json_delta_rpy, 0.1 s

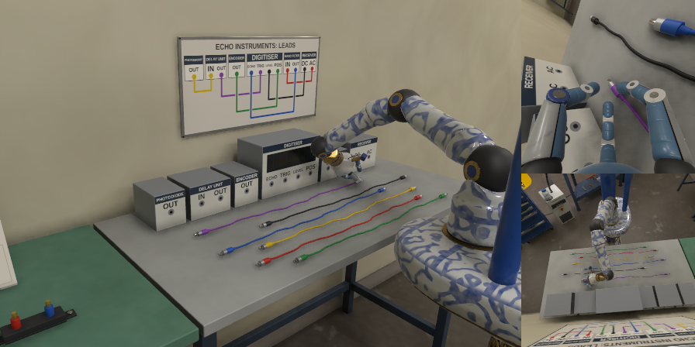R 635 -271 895, 0 -82 -57, -1 57 -82, 30, tips 0 -23 146, 20 11 147, -20 11 147. Base. Camera -330 1025 1435, 72 -61 -33, -64 -77 2

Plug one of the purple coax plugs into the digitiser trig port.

{"arm": {"position": {"x": 0.0, "y": -1.4, "z": -1.7}}}
